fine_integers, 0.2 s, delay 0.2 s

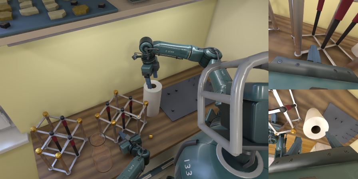R 437 -379 256, -20 -4 -98, 15 -99 1, 82. L 494 -144 26, 88 -39 -29, -40 -91 1, 0. Base. Camera 123 308 906, 38 -62 -69, -85 -52 -1
43683,-37926,25594,30936,2265,-3226,8231,49395,-14415,2594,22887,-4781,16999,0,0,0,0

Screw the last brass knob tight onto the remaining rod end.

42745,-34667,25267,27562,12306,-3231,3931,49358,-14163,1715,23169,-4818,16731,0,2,0,0
